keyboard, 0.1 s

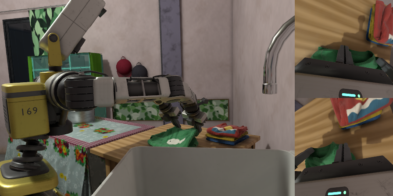R 244 315 1173, 30 81 50, 70 17 -69, 3. L 154 322 1283, 48 83 30, 70 -15 -69, 2. Base. Camera 400, -1 12 99, 100 5 0

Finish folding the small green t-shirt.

R> a1 r6 s1 x3 L> a2 r5 s2 k1 j1 x2
